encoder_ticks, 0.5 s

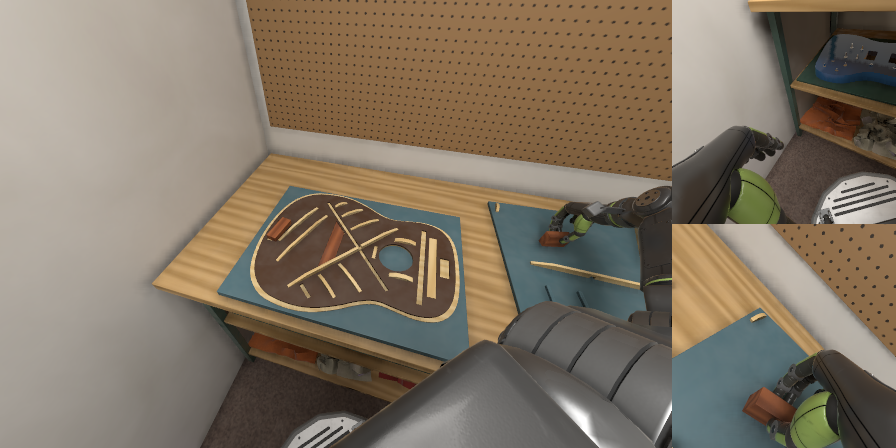R joints -30 57 66 59 68 -66 -31, 200 -800 918, 0 -1 -100, 85 -52 1, 18, tips 15 29 124, 24 62 125, 6 62 125, -10 40 62, -21 39 56. L joints -60 8 14 136 38 -47 1, 145 220 773, -8 -38 -92, -98 -13 14, 96, tips 15 12 123, 21 -106 124, 4 -106 125, -13 -107 122, -28 -104 102. Torso joints 460. Base. Head -29 46. Camera 90 -40 1432, 61 -33 -72, -48 -88 0
1711,2701,2796,2721,2818,1295,1699,18,15,29,124,24,62,125,6,62,125,-10,40,62,-21,39,56,1362,2135,2212,3591,2478,1510,2063,96,15,12,123,21,-106,124,4,-106,125,-13,-107,122,-28,-104,102,460,0,0,2048,1722,2568

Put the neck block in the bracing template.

1675,2737,2874,2760,2806,1217,1740,3,16,37,122,23,58,124,6,59,123,-10,41,58,-21,40,53,1362,2135,2212,3591,2478,1510,2063,96,15,12,123,21,-106,124,4,-106,125,-13,-107,122,-28,-104,102,460,0,0,2048,1724,2568
